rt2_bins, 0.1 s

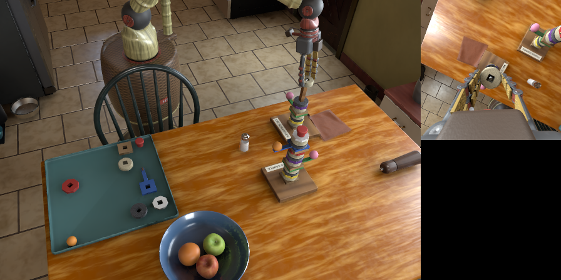R 739 322 275, 16 4 -99, 19 -98 -1, 53. Base. Camera 1381 -678 1130, -53 43 -73, 63 78 1

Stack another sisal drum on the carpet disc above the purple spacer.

0 128 129 116 128 128 128 170 128 128 128
